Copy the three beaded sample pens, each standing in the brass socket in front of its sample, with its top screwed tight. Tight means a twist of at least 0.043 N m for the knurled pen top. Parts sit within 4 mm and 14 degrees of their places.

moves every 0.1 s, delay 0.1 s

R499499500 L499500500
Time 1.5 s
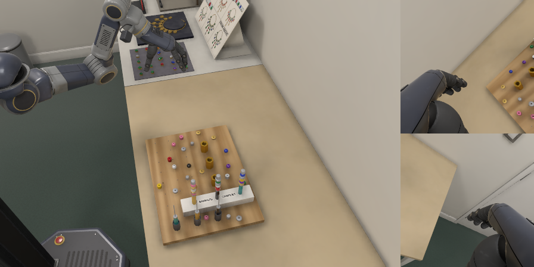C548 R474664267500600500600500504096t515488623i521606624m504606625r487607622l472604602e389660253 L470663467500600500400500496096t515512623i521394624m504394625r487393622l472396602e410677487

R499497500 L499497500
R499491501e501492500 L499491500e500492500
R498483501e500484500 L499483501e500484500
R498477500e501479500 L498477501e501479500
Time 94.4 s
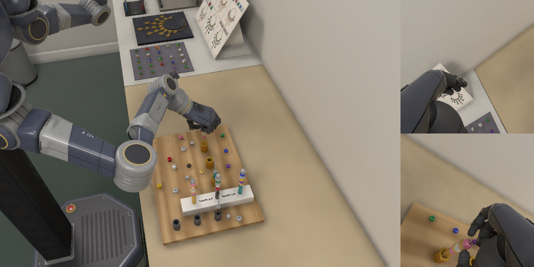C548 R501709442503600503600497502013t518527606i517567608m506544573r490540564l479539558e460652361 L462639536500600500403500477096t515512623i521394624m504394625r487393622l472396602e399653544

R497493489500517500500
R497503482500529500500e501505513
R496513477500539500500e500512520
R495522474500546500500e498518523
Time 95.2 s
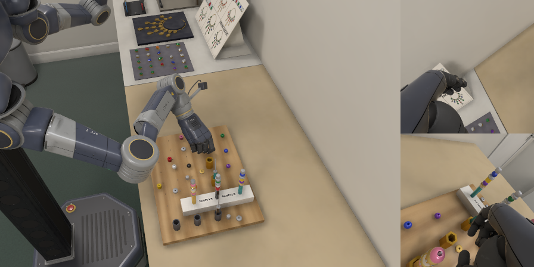C548 R499718426505600500556498417013t518527606i517567608m506543574r490540566l479539559e459661374 L462639536500600500403500477096t515512623i521394624m504394625r487393622l472396602e399653544

R496526483499529500500e494513514
R498520490500516500500
R499514496
R500508499
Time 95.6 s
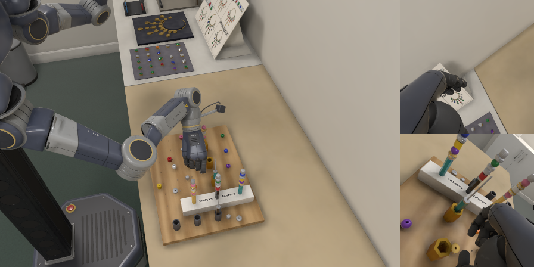C548 R498729418504600498513497401013t518527606i517567608m506543574r490540566l479539559e456668379 L462639536500600500403500477096t515512623i521394624m504394625r487393622l472396602e399653544

R499502499
hold
hold
hold
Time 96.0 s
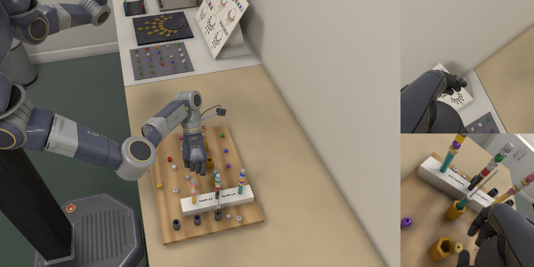C548 R498731418504600498513497401013t518527606i517567608m506543574r490540566l479539559e455669380 L462639536500600500403500477096t515512623i521394624m504394625r487393622l472396602e399653544

hold
R500499499
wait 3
R499503499
R499508499
R499513500
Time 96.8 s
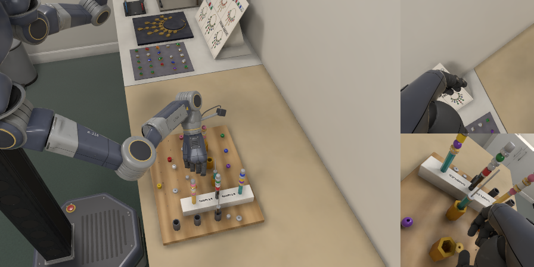C548 R498733418504600498513497401013t518527606i517567608m506543574r490540566l479539559e455669380 L462639536500600500403500477096t515512623i521394624m504394625r487393622l472396602e399653544

R500516500
R499514499
R499509499
R499504499
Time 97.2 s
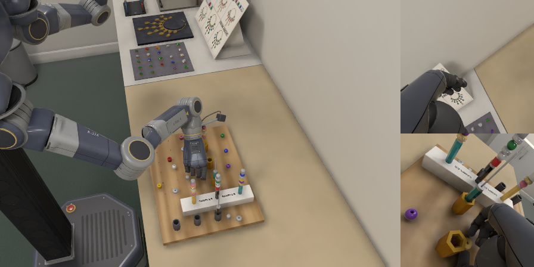C548 R498739418504600497513497401013t518527606i517567608m506543574r490540566l479539559e454671382 L462639536500600500403500477096t515512623i521394624m504394625r487393622l472396602e399653544

R499501499500500500500
Ri500499500
Rt499500501
Rt500504501i501496500
Ri501495500
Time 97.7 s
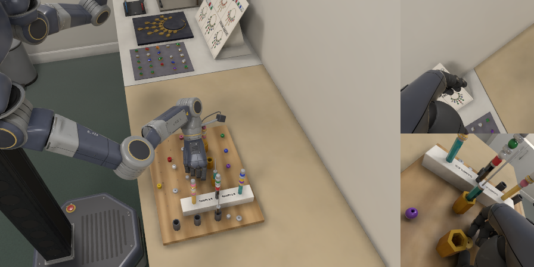C548 R498739418504600497513497401013t518527606i517567608m506543574r490540566l479539559e454671382 L462639536500600500403500477096t515512623i521394624m504394625r487393622l472396602e399653544

Rt500504500i500495500
Rt500503500i500495500
Ri500495500
R499497498i501495500
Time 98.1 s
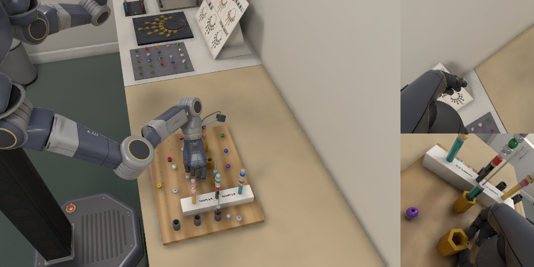C548 R498739418504600497513497401006t517531606i518561608m506543574r490540566l479539559e454671382 L462639536500600500403500477096t515512623i521394624m504394625r487393622l472396602e399653544

R499491498t500499500i500499499r500500499
R500481499t501502498i501498497m500500497r500500497l500500498
R500472499i500498498
R499460498t501505498i501496499m500500497r500500497l501500497e509484492
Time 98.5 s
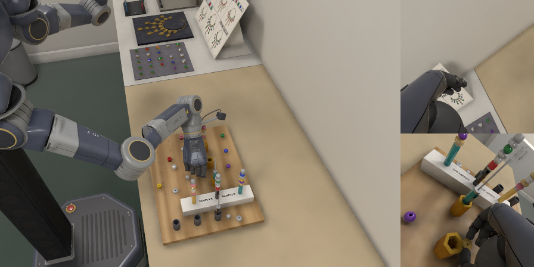C548 R498735418504600497513497401006t517531606i518560607m507543573r490540565l479539559e454670381 L462639536500600500403500477096t515512623i521394624m504394625r487393622l472396602e399653544

R501449496500499500500m500500497r500500497e513475489
R507445490500496500500t500503499m500500497l501501498e516463484
R513447483500492500500m500500497r500500497l500500498e517452479
R517457478500490500500m500500497l500500498e513449476
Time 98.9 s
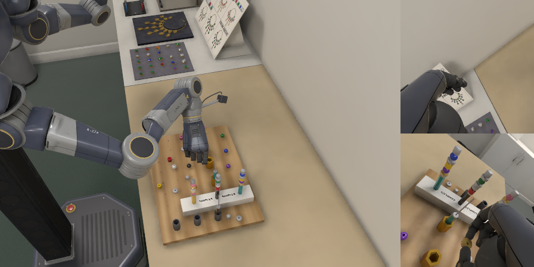C548 R500714416504600498516497401004t518532606i519560608m507543569r490540562l479539556e460659375 L462639536500600500403500477096t515512623i521394624m504394625r487393622l472396602e399653544

R519470476500489501500e507454476
R515482480500491501500i500495498m500501498r500501498l500501498e503466483
R509490486500494500500e501477490
R504496493e500487495
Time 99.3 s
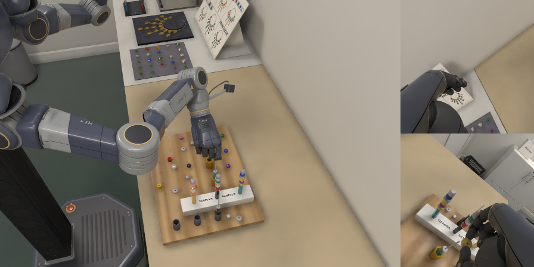C548 R508699407504600498531497405004t518532606i518560608m507544566r490540559l479540553e464637364 L462639536500600500403500477096t515512623i521394624m504394625r487393622l472396602e399653544

Re501497502
Rm500500499r500501499l500501499
R499499499500500500500
R499500499
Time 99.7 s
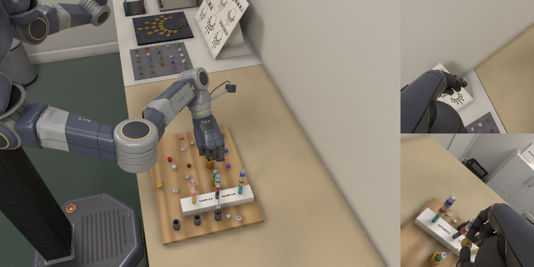C548 R509699406504600498533497406004t518532606i518560608m507544565r490541558l478541552e464636364 L462639536500600500403500477096t515512623i521394624m504394625r487393622l472396602e399653544

R499505500
R499511501
R499512500
R498511500
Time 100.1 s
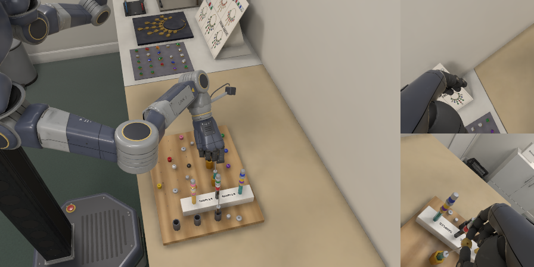C548 R509702406504600498533497406004t518532606i518560608m507544565r490542557l478541552e464638364 L462639536500600500403500477096t515512623i521394624m504394625r487393622l472396602e399653544

R498510500
R499510499
R499516499
R499522499
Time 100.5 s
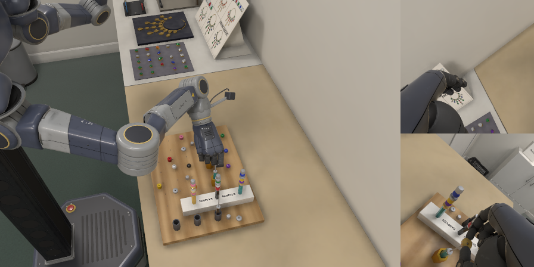C548 R509707406504600498533497406004t518532606i518560608m507544565r490542557l478541552e463641365 L462639536500600500403500477096t515512623i521394624m504394625r487393622l472396602e399653544

R499525498e499511505
R500523498e499509505
R499518499
R499512499
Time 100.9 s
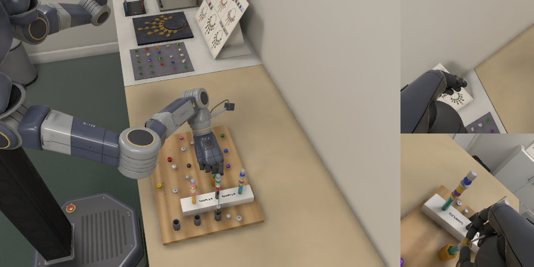C548 R509718406504600498533497406004t518532606i518560608m507544565r490542557l478541552e463646366 L462639536500600500403500477096t515512623i521394624m504394625r487393622l472396602e399653544

hold
hold
hold
Rt499501499i500497499
Rt500499500i500499500
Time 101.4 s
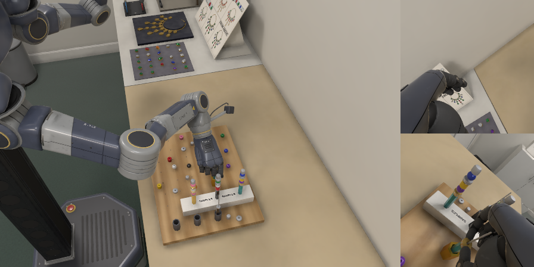C548 R509720406504600498533497406004t518532606i518560608m507544565r490542557l478541552e462648367 L462639536500600500403500477096t515512623i521394624m504394625r487393622l472396602e399653544

Rt500498500i500502500
R499500500t501497501i500503500
Rt500496501i499505499
R499500499t500497500i499505500m500500501r500500501l500500501
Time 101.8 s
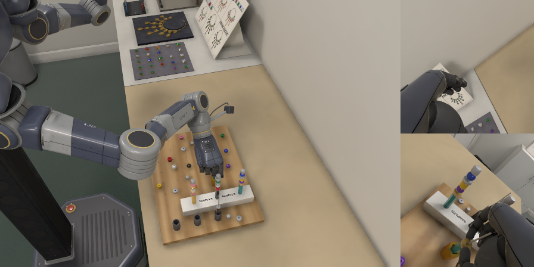C548 R509720406504600498533497406008t518530607i518562608m507544565r490542557l478541552e462648367 L462639536500600500403500477096t515512623i521394624m504394625r487393622l472396602e399653544

Rm500499505r500500503l500500503
Rt499500499i500502500m500500506r500499504
R499496499m500500506l501498505
R499491499m500500505l500499503
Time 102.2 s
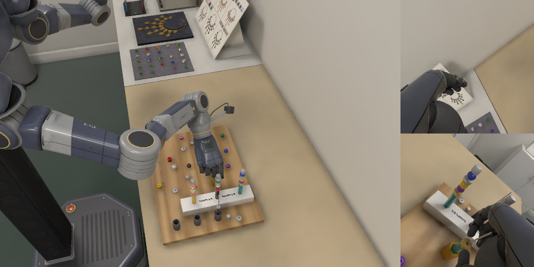C548 R509720406504600498533497406012t518528606i517566608m507543569r490541560l478541554e462648367 L462639536500600500403500477096t515512623i521394624m504394625r487393622l472396602e399653544

R499481499r500500502
R499470500r500500502l500500502
R502466502500497500500m500500501e503480498
R506470507500491500500r500500502
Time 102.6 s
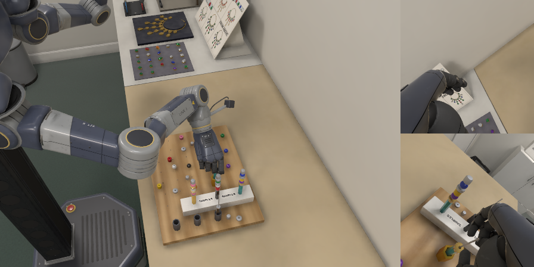C548 R509712406505600498533497406012t517528606i517566608m507543573r490541563l478540557e463644365 L462639536500600500403500477096t515512623i521394624m504394625r487393622l472396602e399653544

R512484516500481500500r500500502
R520501526500470500500l501499501
R523518530500467500500r500500502e501501509
R521532527500469500500
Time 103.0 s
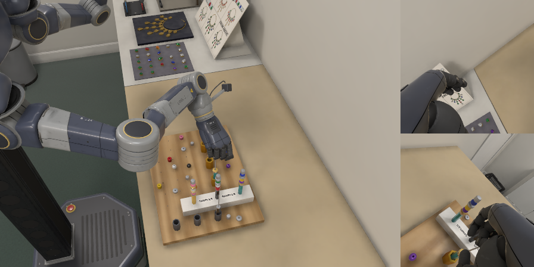C548 R515705414505600499558497419012t517528606i517566608m507543574r490541565l478540559e464639366 L461639536500600500403500477096t515512623i521394624m504394625r487393622l472396602e399653544

R515541519500477500500
R507547509501489499500
R501543502501497499500e496522509
R499530499e497514508
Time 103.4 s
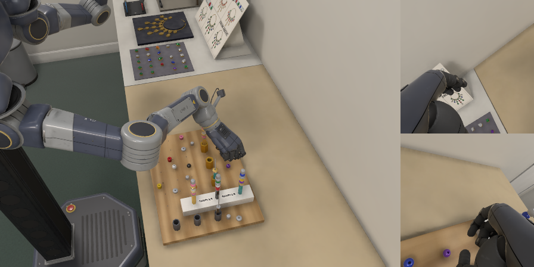C548 R522722423504600500582497443012t517528606i517566608m507543574r490541566l479539560e463646371 L462639536500600500403500477096t515512623i521394624m504394625r487393622l472396602e399653544

R499515499
R498506499
hold
hold
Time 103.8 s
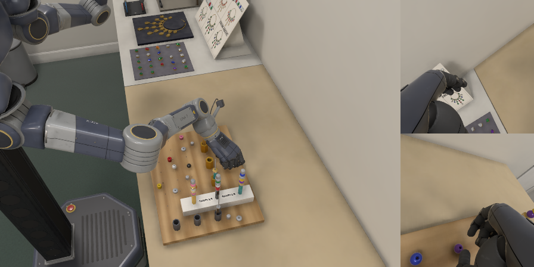C548 R522731423504600501582497443012t517528606i517566608m507543574r490541566l479539560e463650373 L462639536500600500403500477096t515512623i521394624m504394625r487393622l472396602e399653544

hold
R499503499
R499508499500499500500
R499513499
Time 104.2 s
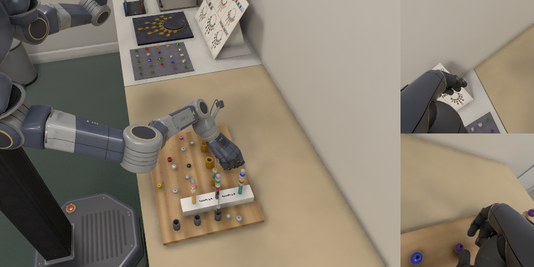C548 R522732423504600501582497443012t517528606i517566608m507543574r490541566l479539560e462651373 L462639536500600500403500477096t515512623i521394624m504394625r487393622l472396602e399653544

R499516499
R499513499
R499508499
R499503499
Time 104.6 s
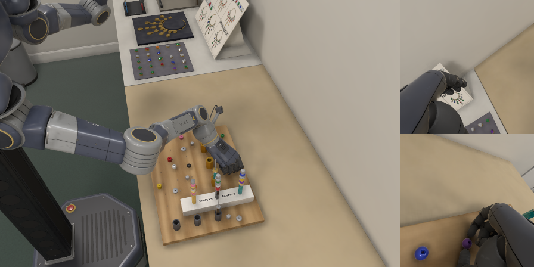C548 R521738423504600501583497444012t517528606i517566608m507543574r490541566l479539560e461654375 L462639536500600500403500477096t515512623i521394624m504394625r487393622l472396602e399653544

hold
hold
Rt500502501i500497500
Rt500505501i500495500
hold
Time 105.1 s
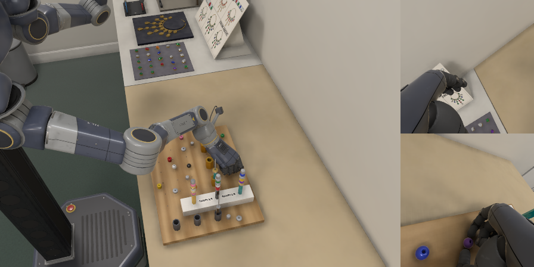C548 R521739423504600501583497444010t517529606i517565608m507543574r490541566l479539560e461655375 L462639536500600500403500477096t515512623i521394624m504394625r487393622l472396602e399653544

Rt500503500i500495500
Rt500502500i500495500
R499497499i500495500
R499492499t500498499i500499499
R499481499t501501498i501497498m500500498r500500498l500500498e503488495
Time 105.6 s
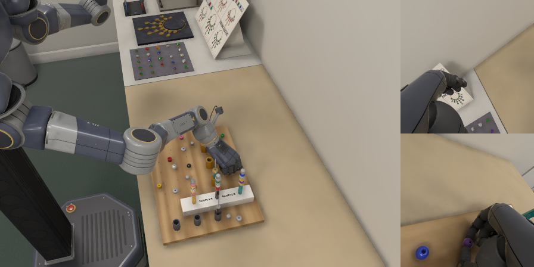C548 R521739423504600501583497444004t517532607i518560609m507543574r490541566l479539560e461655375 L462639536500600500403500477096t515512623i521394624m504394625r487393622l472396602e399653544

R499469499t501502498m500500497r500500497l500500497e504481491
R497456496t501504499i501497499m500500497e505475487
R494445492t500504499i500496499m500500497r500500497l501500497e503471479
R488443484m500500497r500500497e500470472
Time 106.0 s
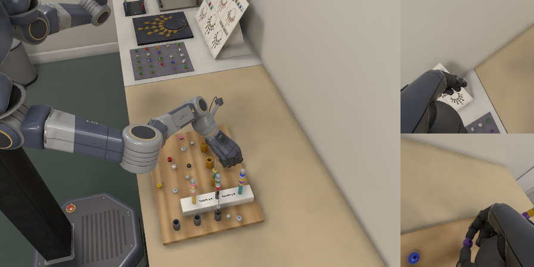C548 R521725422505600501582497444003t518533606i519559608m507543571r490540564l479539557e463647371 L462639536500600500403500477096t515512623i521394624m504394625r487393622l472396602e399653544

R482447475m500500497l501501498e496471466
R479458470m500500497r500500497l500500498e492474463
R478471469
R483485477i501495498m500500497r499501497l500501498
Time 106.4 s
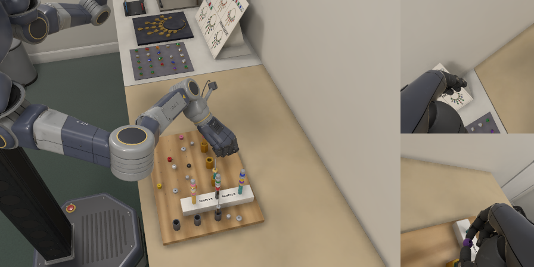C548 R514703412505600501583496444003t518533606i518559608m507543568r491540561l479540555e462634356 L462639536500600500403500477096t515512623i521394624m504394625r487393622l472396602e399653544

R490495487
R495500494
hold
R499500499
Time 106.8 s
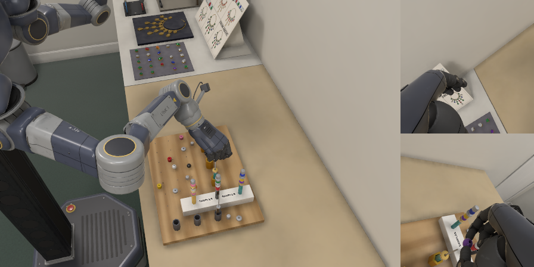C548 R510699406505600501583497444003t518533606i518559608m507543565r490541558l479541553e459631348 L462639536500600500403500477096t515512623i521394624m504394625r487393622l472396602e399653544

hold
hold
R498504500
R498509500
R498512500
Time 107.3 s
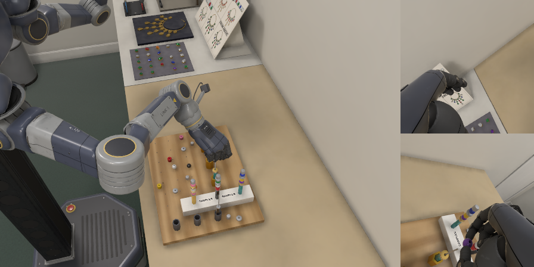C548 R509700406504600501583497444003t518533606i518559608m507543565r490541558l479541553e459632348 L462639536500600500403500477096t515512623i521394624m504394625r487393622l472396602e399653544

R498511500
R499509500e501502502
R499508500
R499511500
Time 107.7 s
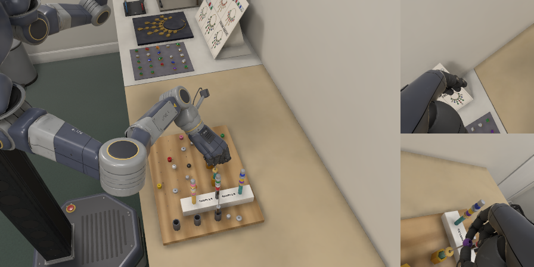C548 R509705406504600501583497444003t518533606i518559608m507543565r490541558l479541553e459634349 L462639536500600500403500477096t515512623i521394624m504394625r487393622l472396602e399653544

R500517499
R499522499
R499522499
R499518499e500509503
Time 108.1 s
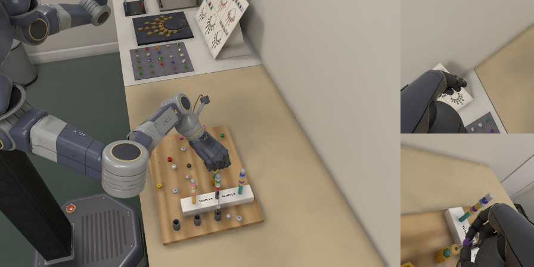C548 R509712406504600501583497444003t518533606i518559608m507543565r490541558l479541553e459639350 L462639536500600500403500477096t515512623i521394624m504394625r487393622l472396602e399653544

R499512499e500505502
R500506499e500502501
hold
hold
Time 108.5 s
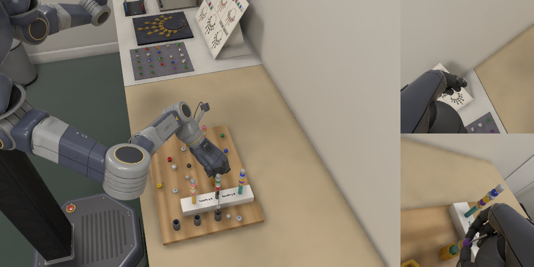C548 R509719406504600501583497444003t518533606i518559608m507543565r490541558l479541553e459641351 L462639536500600500403500477096t515512623i521394624m504394625r487393622l472396602e399653544

Rt500502499m500501500r500501499l500501499
Rt500501500i500498499l500501500
Rt500499500i500501500m500499500r500499500l500500501
Rt500498500i500502500m500499500r500499501l500499501
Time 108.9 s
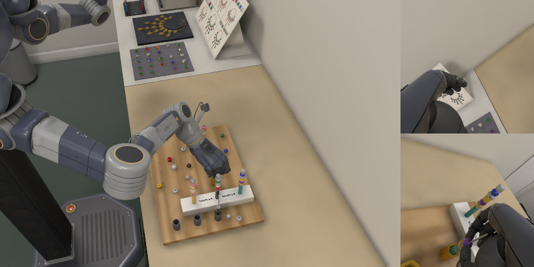C548 R509719406504600501583497444003t518533606i518559608m507544565r490542557l478541552e459641351 L462639536500600500403500477096t515512623i521394624m504394625r487393622l472396602e399653544

Rt500497500i500503500
Rt500496500i500504500
Rt499495500i499506499m500500504r500500502l500500502
Rt499498500i499504499m500500506r500498503l500500503
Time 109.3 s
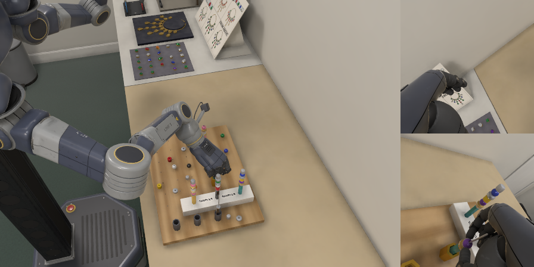C548 R509719406504600501583497444008t518530607i518562609m507543565r490541558l478540553e459641351 L462639536500600500403500477096t515512623i521394624m504394625r487393622l472396602e399653544

Rm500500506r500499506
Rt500501500m500500505l500500503
Rm499501504
R499496500r500500502
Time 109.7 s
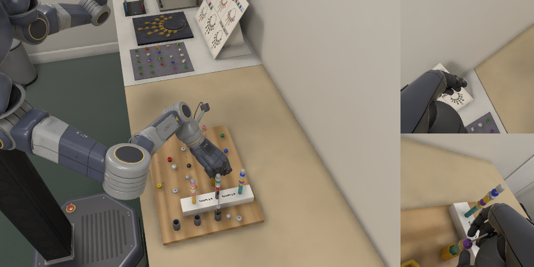C548 R509719406504600501583497444012t517528607i517566608m507543571r490539564l478540556e459641351 L462639536500600500403500477096t515512623i521394624m504394625r487393622l472396602e399653544

R499490500r500501502l501500501
R499481499m500500501
R499473498
R495469499500499500500l500499501e499482494
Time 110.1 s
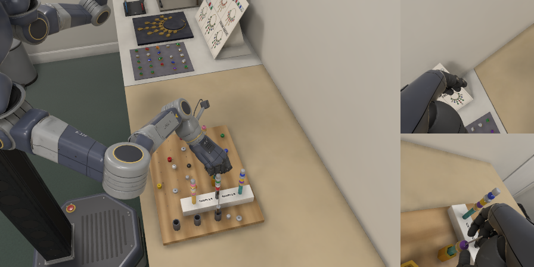C548 R509714406504600501583497444012t517528606i517566608m506544574r490540566l478540558e459639350 L462639536500600500403500477096t515512623i521394624m504394625r487393622l472396602e399653544

R491470499500497500500e498482493
R483482499500493500500e495487488
R474498498500488500500e492494484
R464513497500484500500l501500501e489501480
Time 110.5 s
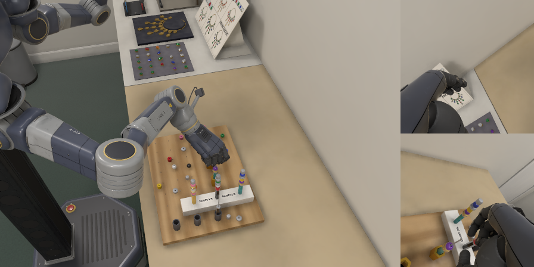C548 R505703405505600501586497448012t517528606i517566608m506543574r490541566l478539559e458632346 L462639536500600500403500477096t515512623i521394624m504394625r487393622l472396602e399653544

R456523497500480500500e486508476
R451527497501478500500e484511477
R449528497501477500500e484509479
R449529497500477500500e486508482
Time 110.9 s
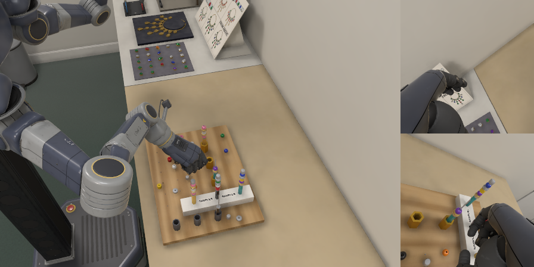C548 R487712404505600502597496475012t517528606i517566608m506543574r490541567l479539560e452634336 L462639536500600500403500477096t515512623i521394624m504394625r487393622l472396602e399653544

R452529497500479500500e487511485
R461527498500483501500e489513489
R473524499500488501500e493513495
R486520500500494500500e497513499
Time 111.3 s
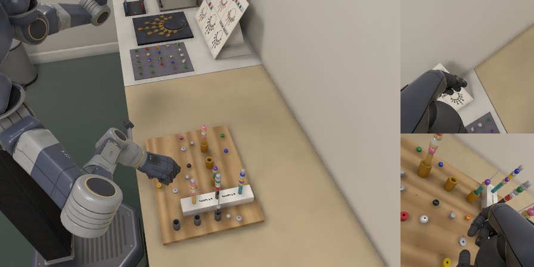C548 R467724403503600504600496507012t517528606i517566608m506543574r490541567l479539560e446639329 L462639536500600500403500477096t515512623i521394624m504394625r487393622l472396602e399653544

R495515499e499511501
R499508499
hold
R499500500
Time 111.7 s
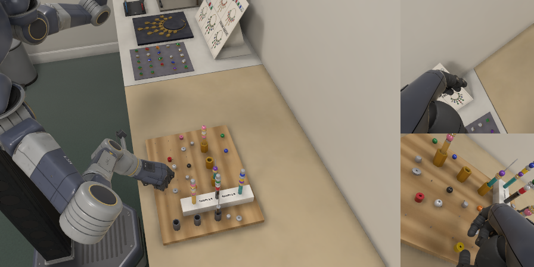C548 R463731403503600504599496513012t517528606i517566608m506543574r490541567l479539560e445644329 L462639536500600500403500477096t515512623i521394624m504394625r487393622l472396602e399653544

hold
hold
R500506500
R501514500501499501500
R500517499
